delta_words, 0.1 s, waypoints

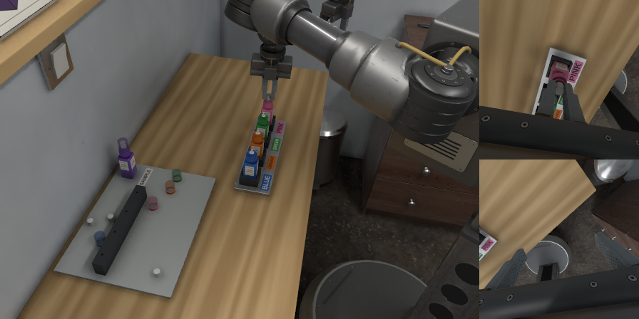R 308 611 1231, 0 100 0, 68 0 73, 110. L 103 688 1016, 0 100 0, 99 0 -14, 13. Base. Camera 815, 2 68 73, 100 -3 0

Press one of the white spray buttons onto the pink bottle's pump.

R right 1 down 1 L right 0 tipaway 0 open 16 B500500500
